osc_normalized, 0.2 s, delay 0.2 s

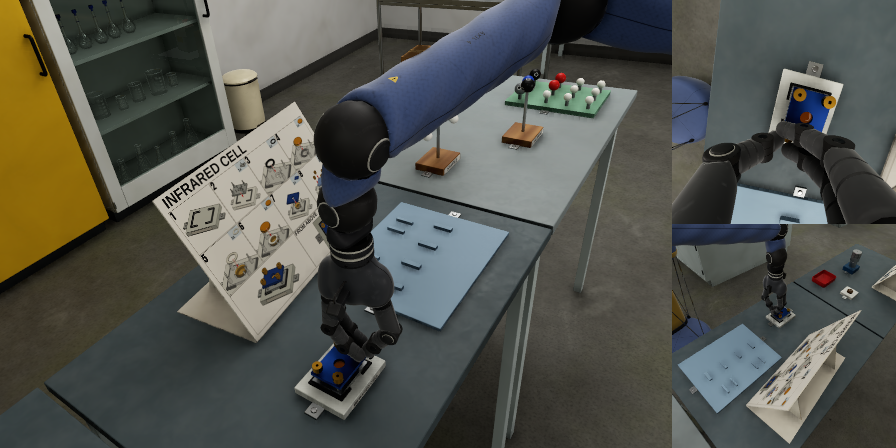R 794 231 56, 0 0 -100, 100 8 0, 0, tips 0 -11 176, 15 -1 174, -15 8 177. Camera 491 718 684, 46 -69 -57, -86 -49 -10

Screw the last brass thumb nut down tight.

[0.002, -0.008, 0.024, -0.002, 0.009, 0.245, 0.87, 0.000, -0.039, 0.007, 0.000, 0.045, 0.006, 0.000, 0.038, 0.005]
